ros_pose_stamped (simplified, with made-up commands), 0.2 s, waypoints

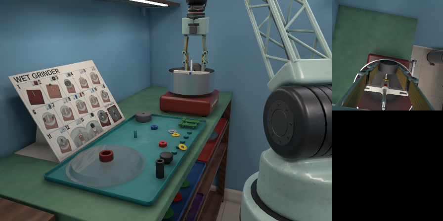R 487 -767 206, 0 -7 -100, -100 -5 0, 71. Base. Camera 114 549 408, 36 -88 -31, -93 -38 0
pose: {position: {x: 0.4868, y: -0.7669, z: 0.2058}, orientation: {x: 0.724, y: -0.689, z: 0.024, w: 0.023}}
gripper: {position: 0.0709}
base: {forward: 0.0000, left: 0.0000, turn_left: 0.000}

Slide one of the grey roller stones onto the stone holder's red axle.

pose: {position: {x: 0.4864, y: -0.7659, z: 0.1768}, orientation: {x: 0.715, y: -0.698, z: 0.033, w: 0.031}}
gripper: {position: 0.0617}
